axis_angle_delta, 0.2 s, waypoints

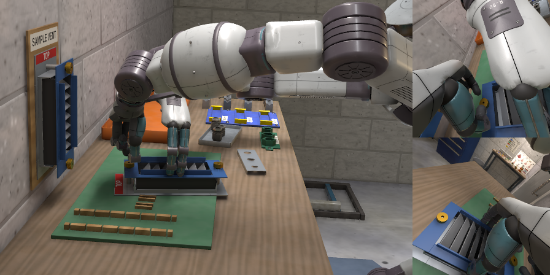R 782 205 70, 3 2 -100, -16 99 1, 97, tips 21 0 153, 30 117 154, 6 118 154. L 892 224 73, 1 -2 -100, -46 89 -2, 14, tips 24 -33 133, 26 -82 135, 8 -54 93. Base. Camera 688 1595 512, 1 -96 -26, -100 -3 5

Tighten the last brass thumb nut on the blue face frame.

right position: 0.1 0.0 -1.1; rotation: -0.88 0.48 -0.02 0.5; gripper: 8.2; thumb: 0.2 2.8 0.0; index: 0.0 -1.8 0.1; middle: -0.1 -1.0 0.0
left position: 0.1 0.0 -1.2; rotation: -0.44 0.07 -0.89 0.4; thumb: 0.0 0.0 0.0; index: 0.0 -0.1 0.0; middle: 0.0 0.0 0.0
base: 0.0 0.0 0.0
